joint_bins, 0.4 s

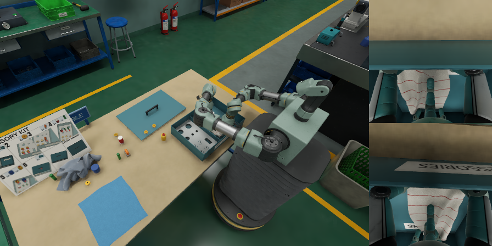R joints 69 7 -82 114 -159 131 172, 363 43 20, 6 1 -100, 45 89 3, 79, tips 0 -48 146, 41 24 146, -41 24 147. L joints 85 14 -95 78 -123 100 -27, 542 41 20, -4 0 -100, 50 -86 -2, 55, tips 0 36 147, 31 -17 146, -31 -18 147. Torso joints 306. Base. Camera -1 855 1062, 43 -47 -77, -69 -72 5

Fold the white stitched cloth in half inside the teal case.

128 128 128 128 128 128 128 126 128 132 128 125 125 128 131 125 128 128 128 128 127 128 128 127 82 128 124 128 125 129 129 132 130 128 128 128 128 128
